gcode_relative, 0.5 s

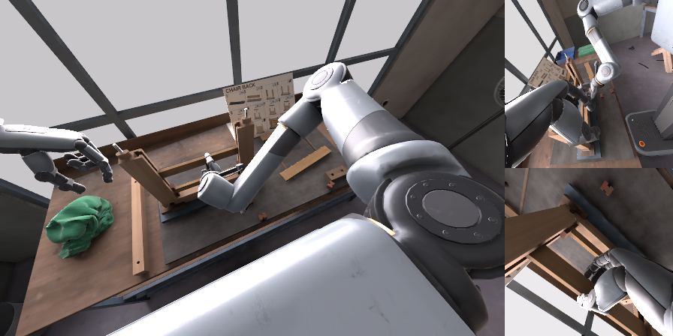R 526 -37 247, 100 2 -4, -4 -2 -100, 31, tips 17 23 123, 26 70 125, 6 70 124, -14 43 57. L 412 200 443, -30 -1 -95, -28 96 7, 18, tips 17 -22 123, 26 -70 125, 6 -44 75, -13 -41 67. Base. Head -24 55. Camera 117 -29 741, 52 -23 -82, -41 -91 0

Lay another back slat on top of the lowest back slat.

T1 G91 G1 X0.0 Y0.6 Z-52.7 A-0.1 B-0.3 C-0.1 S15.6
T2 G91 G1 X0.0 Y0.0 Z0.0 A0.0 B0.0 C0.0 S17.9
